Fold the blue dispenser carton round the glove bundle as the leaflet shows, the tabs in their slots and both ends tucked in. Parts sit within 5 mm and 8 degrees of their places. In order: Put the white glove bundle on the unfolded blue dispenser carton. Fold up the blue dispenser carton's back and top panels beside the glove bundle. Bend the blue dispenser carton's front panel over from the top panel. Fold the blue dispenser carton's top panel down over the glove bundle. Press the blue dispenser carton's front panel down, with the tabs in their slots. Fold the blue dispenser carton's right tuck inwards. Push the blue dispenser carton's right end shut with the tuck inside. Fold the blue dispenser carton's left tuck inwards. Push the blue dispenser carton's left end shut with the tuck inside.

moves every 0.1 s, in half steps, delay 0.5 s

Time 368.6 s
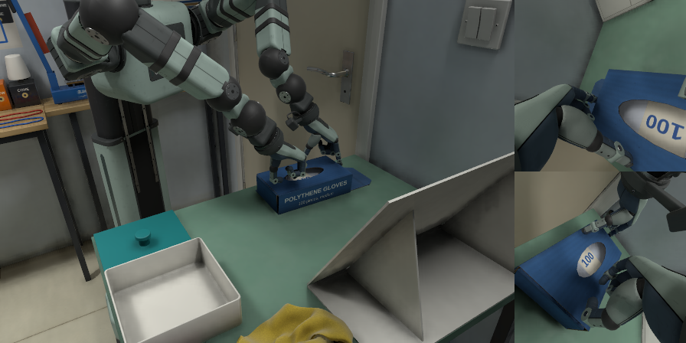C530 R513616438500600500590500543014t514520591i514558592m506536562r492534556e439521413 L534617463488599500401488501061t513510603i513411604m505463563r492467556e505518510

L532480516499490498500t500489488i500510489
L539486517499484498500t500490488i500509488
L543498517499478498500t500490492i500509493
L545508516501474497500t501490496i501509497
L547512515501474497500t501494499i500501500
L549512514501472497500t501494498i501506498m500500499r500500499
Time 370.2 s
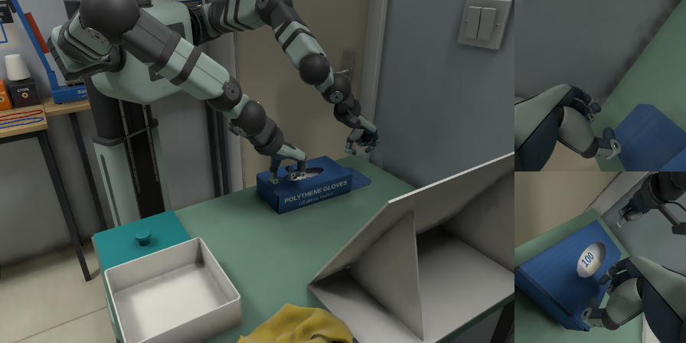C530 R513616438500600500590500543014t514520591i514558592m506536562r492534556e439521413 L562617470492600497410491458018t514482590i514440592m505464563r492467555e508531507

L499526503
L497520504
hold
L496502502
hold
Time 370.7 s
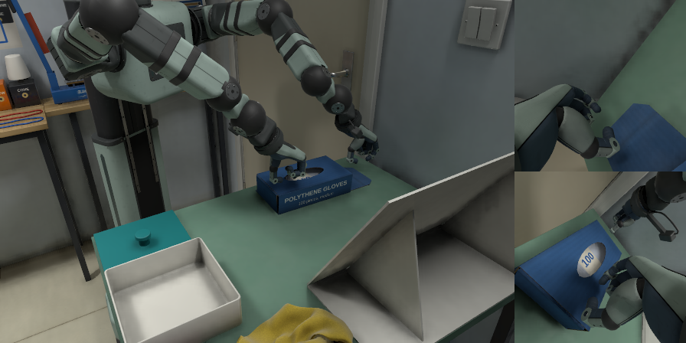C530 R513616438500600500590500543014t514520591i514558592m506536562r492534556e439521413 L562624470492600496410491457016t514481591i514441591m505464562r492466556e508536506

hold
hold
hold
L500498504
hold
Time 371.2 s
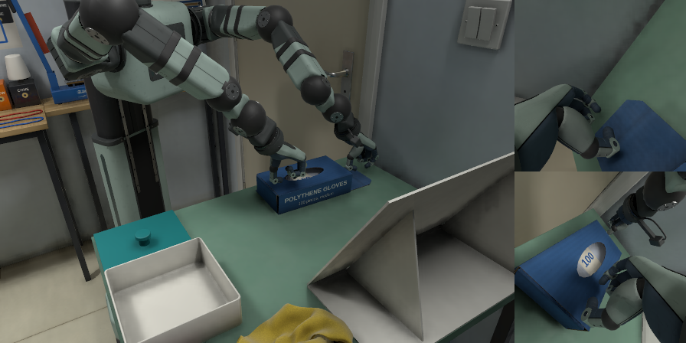C530 R513616438500600500590500543014t514520591i514558592m506536562r492534556e439521413 L562629470492600496410491457016t514481591i514441591m505464563r492466556e508540505

L498498505
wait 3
R500506500 L496502502
R500514500 L496506502501500497500
R499518498 L496508500503500496500
R499514498502500499500 L494508501503498496500
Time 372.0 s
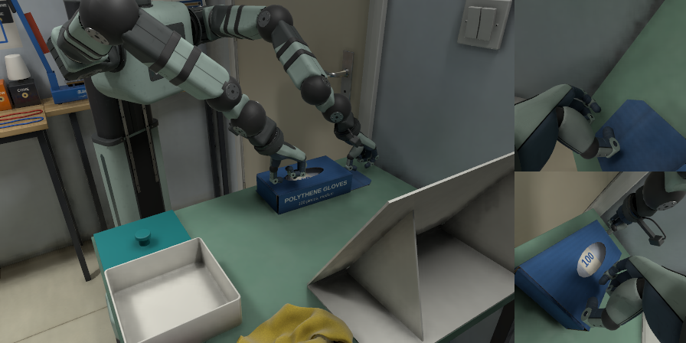C530 R513616438500600500590500543014t514520591i514558592m506536562r492534556e439521413 L562629471492600496410491457016t514481591i514441591m505464563r492466556e509540506

R498510501 L494510501503498496500
R497508504 L495510503502500495500
R497508504 L495508503
R497508504t500501500 L496506502
R497508504 L496504500
L493502499
